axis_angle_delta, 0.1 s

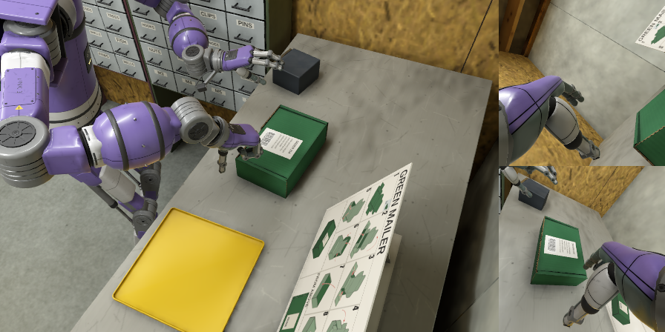R 452 -337 171, 0 0 -100, 89 45 0, 60, tips 15 -5 125, 15 98 126, 6 43 74, -10 40 66. L 544 -23 170, 86 -5 -51, -47 32 -82, 84, tips 15 3 125, 24 -96 126, 6 -97 126, -10 -40 66. Base. Camera 478 -971 914, -1 64 -77, 100 -4 -5

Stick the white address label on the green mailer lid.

right position: 0.8 1.9 -0.7; rotation: -0.01 0.00 1.00 2.5; gripper: 5.5; thumb: 0.0 0.4 0.0; index: 0.0 -0.4 0.0; middle: 0.0 0.0 0.0; ring: 0.0 0.0 0.0
left position: 0.0 0.0 0.0; gripper: 8.5; thumb: 0.0 0.0 0.0; index: 0.0 0.0 0.0; middle: 0.0 0.0 0.0; ring: 0.0 0.0 0.0
